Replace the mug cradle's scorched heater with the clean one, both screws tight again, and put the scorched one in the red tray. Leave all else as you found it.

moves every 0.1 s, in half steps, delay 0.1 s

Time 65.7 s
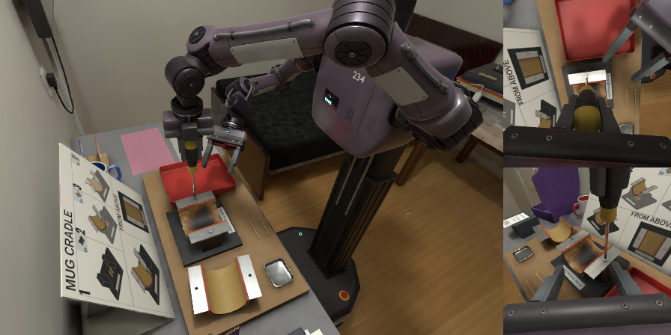C542 R485644402476546415404501527070e540627525 L471622389500600500599500512029e544531364

L503508499500516500500e491516495
L503502497500430500500
L503502499500390500500
L503502497500382500500
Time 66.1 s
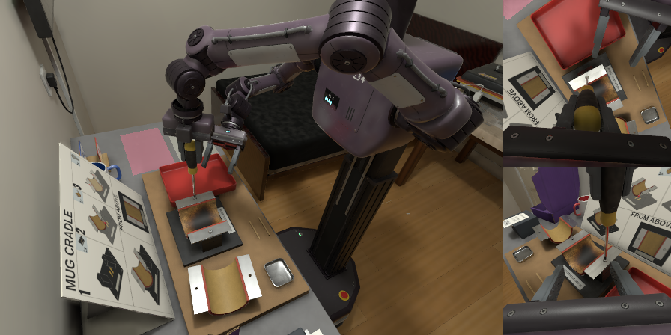C542 R485644402476546415404501527070e540627525 L471624389500600500600500497029e542534362

L505502498500384500500
L505502498500384500500
L505502498500382500500e492516497
L505502498500382500500e497506503
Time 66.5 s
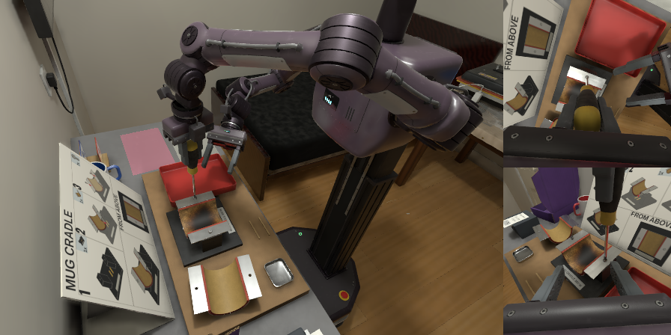C542 R485644402476546415404501527070e540627525 L471624389500600500566500575029e539540359

L504502499500382500500e496506505
L504502499500382500500e497502508
L504502499501384498500e497502509
L504502499501384498500e497504508
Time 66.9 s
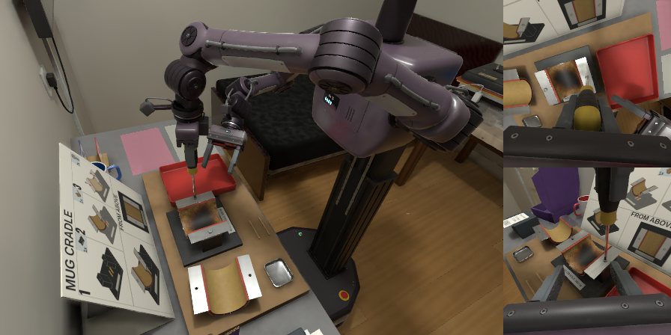C542 R485644402476546415404501527070e540627525 L471623389500600500482500598029e539540358

L504502499500384500500e495504507
L506502502500382500500e496504505
L504502499500382500500e495504507
L504502499501384498500e495506507
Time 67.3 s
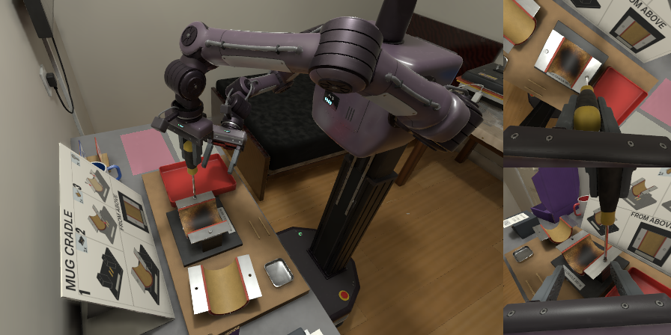C542 R485643402476546415404501527070e540627525 L471623389500600500412500548029e539540358

L504502499501384498500e496506505
L504502501500382500500e496506505
L504502501500384500500e498504506
L504502501500384500500e499504504
